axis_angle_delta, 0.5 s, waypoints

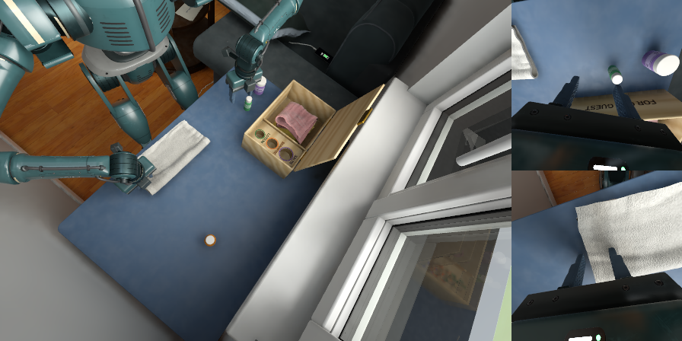R 361 -237 763, -12 3 -99, -15 99 5, 43. L 331 200 859, 0 0 -100, 14 99 0, 62. Base. Camera 693 -198 1576, -15 33 -93, 64 75 17

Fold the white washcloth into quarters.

right position: 0.0 0.0 -0.8; rotation: 0.87 -0.43 -0.23 0.2; gripper: 3.8
left position: 0.0 0.0 0.0
base: 0.0 0.0 0.0
